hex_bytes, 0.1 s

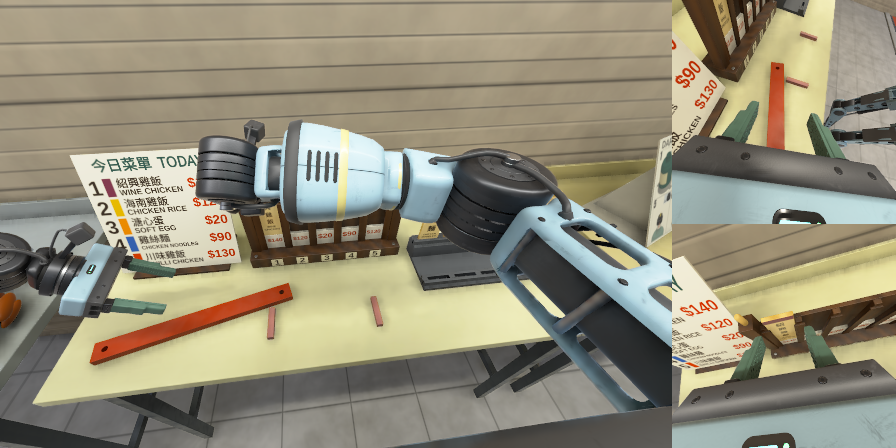R -148 321 413, -8 71 70, 99 1 11, 56. L -325 422 261, 77 61 18, 22 0 -98, 69. Base. Head -7 44. Camera 1364, 0 69 72, 100 0 0

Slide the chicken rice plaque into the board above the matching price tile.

7EF9117D57FA7F47F67E2800800800800800800609800800800800800
